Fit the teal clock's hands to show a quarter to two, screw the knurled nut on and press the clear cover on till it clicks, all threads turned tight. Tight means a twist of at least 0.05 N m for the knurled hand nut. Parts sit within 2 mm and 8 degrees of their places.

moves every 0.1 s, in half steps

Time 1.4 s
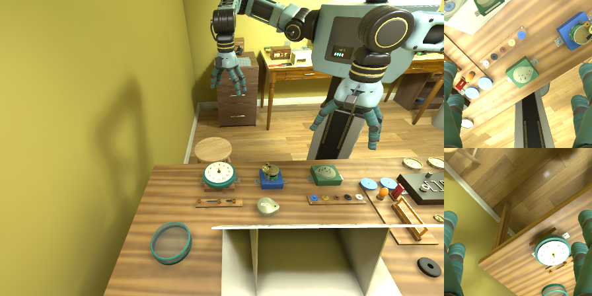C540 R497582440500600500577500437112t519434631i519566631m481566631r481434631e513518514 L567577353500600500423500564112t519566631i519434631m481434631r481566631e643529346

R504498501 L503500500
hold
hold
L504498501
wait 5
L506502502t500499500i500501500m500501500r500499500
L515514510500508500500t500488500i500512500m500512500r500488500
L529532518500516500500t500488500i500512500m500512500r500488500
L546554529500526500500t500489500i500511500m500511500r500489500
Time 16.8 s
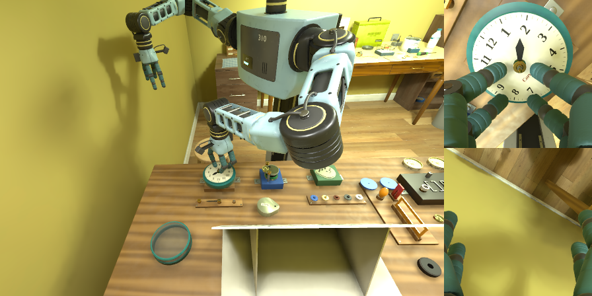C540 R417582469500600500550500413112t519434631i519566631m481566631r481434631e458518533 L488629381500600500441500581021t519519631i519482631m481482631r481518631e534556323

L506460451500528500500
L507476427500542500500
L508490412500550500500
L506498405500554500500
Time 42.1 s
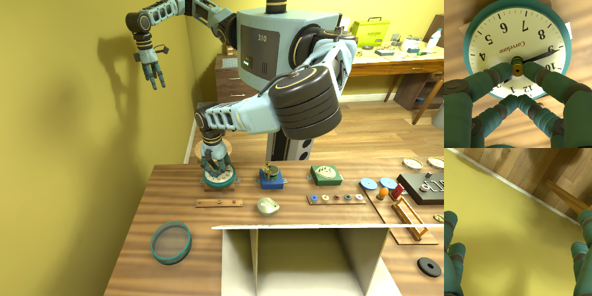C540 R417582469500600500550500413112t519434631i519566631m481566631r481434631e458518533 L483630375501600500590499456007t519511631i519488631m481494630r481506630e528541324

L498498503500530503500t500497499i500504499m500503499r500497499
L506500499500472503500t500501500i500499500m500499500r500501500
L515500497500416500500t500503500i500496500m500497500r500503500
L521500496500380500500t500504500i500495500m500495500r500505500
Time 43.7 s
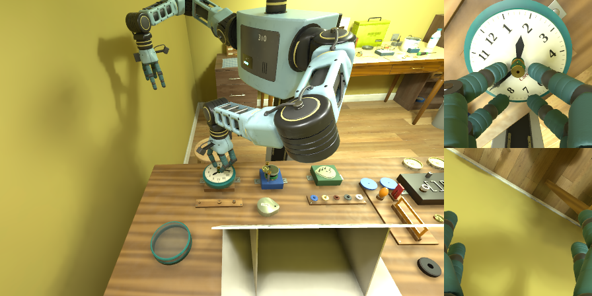C540 R417582469500600500550500413112t519434631i519566631m481566631r481434631e458518533 L488630383500600500425500566018t518517631i519482631m481483631r481517631e531553323

L483500512499354502500e490524510
L481500505499354502500e493522509
L479500501499354502500e497524508
L480498497500354500500e499524507
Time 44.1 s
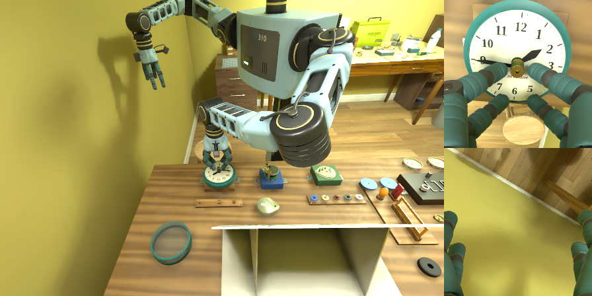C540 R417582469500600500550500413112t519434631i519566631m481566631r481434631e458518533 L484630384500600500402500482018t518517631i519482631m481483631r481517631e530557325

L483500492502354501500e503522505
L484500488500354500500
L488500483499354502500
L490500480499354502500
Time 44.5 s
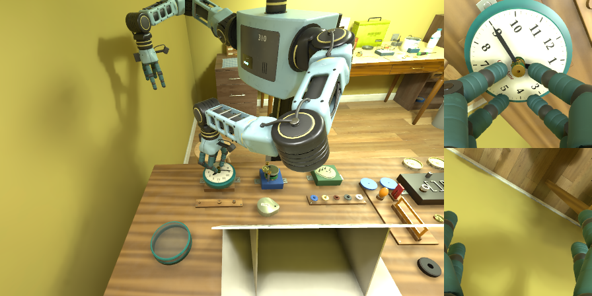C540 R417582469500600500550500413112t519434631i519566631m481566631r481434631e458518533 L481630382500600500452500412018t518517631i519482631m481483631r481517631e531561326

L496500476499354502500
L500498477500358500500t500496500i500506500m500505500r500496500e521518496
L505500481500378500500e519512495
L507500485500406500500t500496500i500506500m500505500e514508496
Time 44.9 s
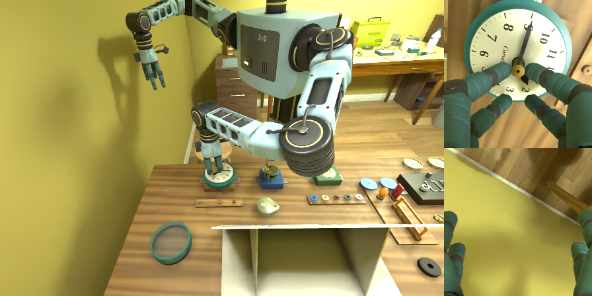C540 R417582469500600500550500413112t519434631i519566631m481566631r481434631e458518533 L481630378500600500531500405011t518514631i519486631m481487631r481515631e534565325

L505500491500444500500t500496500i500506499m500505500r500496500
L504498495500474500500t500501500i500501499m500505500r500496500
Lm500505500r500496500
Lm500505500r500496500
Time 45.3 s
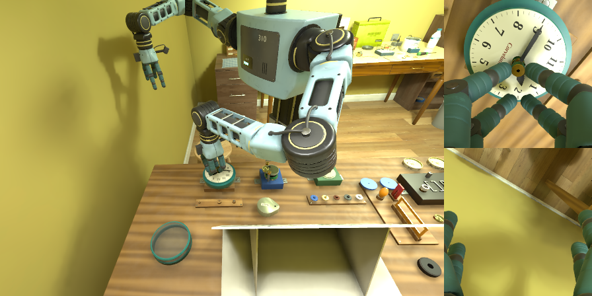C540 R417582469500600500550500413112t519434631i519566631m481566631r481434631e459518533 L481630377501600500548499412012t518514631i519486631m481492631r481510631e535565325

L503500500m500504500r500496501
L503500500499504502500m500503500r500496500
L502500504499526502500r500495500
L499500507500556500500t500497499i500505498m500505498r500496498
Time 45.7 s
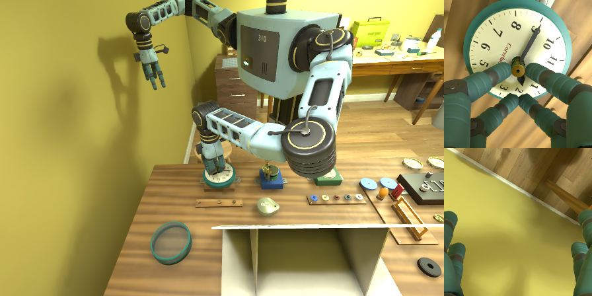C540 R417582469500600500550500413112t519434631i519566631m481566631r481434631e458518533 L481630378500600499540499408012t518514631i519486631m481494632r481507632e535565325

L499500514500594500500t500494498i500510496m500510495r500492495
L501498518500622500500t500492497i500514495m500514493r500488494
L505498522500638500500i500513495r500488494
L510498520501644498500i500513495e480476502
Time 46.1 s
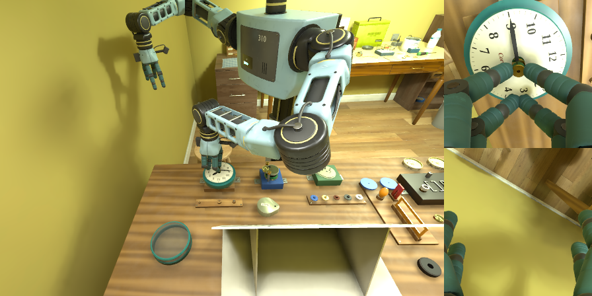C540 R417582469500600500550500413112t519434631i519566631m481566631r481434631e458518533 L481630381500600499469499405008t518512630i519488631m481496631r481507631e532563326

L514498518501646498500e486476499
L519498515500646500500e488474499
L521498512502646501500e492476497
L522498507500646500500e495472493
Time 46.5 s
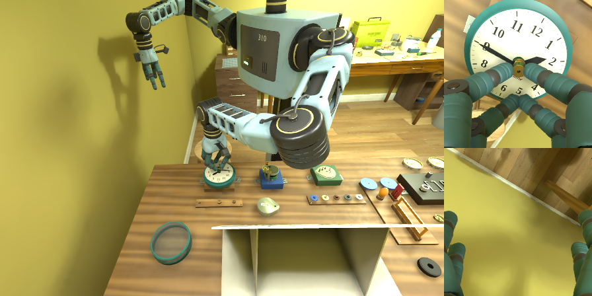C540 R417582469500600500550500413112t519434631i519566631m481566631r481434631e458518533 L483630384500600500411500455008t518512630i519488631m481496631r481507631e530559325

L524498501500646500500
L525498497500646500500
L523500493500646500500
L523498487500646500500
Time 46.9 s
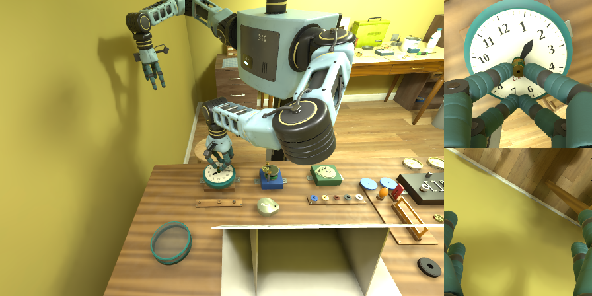C540 R417582469500600500550500413112t519434631i519566631m481566631r481434631e458518533 L488630384500600500414500551008t518512630i519488631m481496631r481507631e531555324

L518498484500646500500
L515498481500646500500e507468491
L509498479500646500500
L506498477500646500500
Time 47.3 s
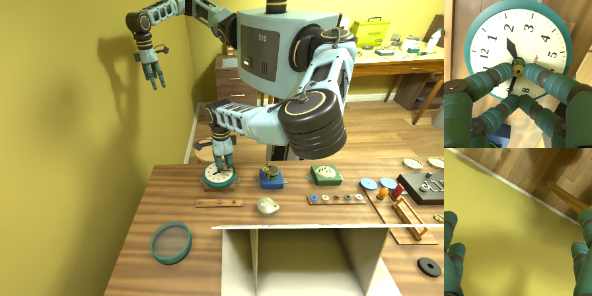C540 R417582469500600500550500413112t519434631i519566631m481566631r481434631e458518533 L490630380500600501486499599008t518512630i519488631m481496631r481507631e532550322

L500498477500646500500
L496498479500646500500
L490498480500646500500e494474501
L488498483500646500500e489474504
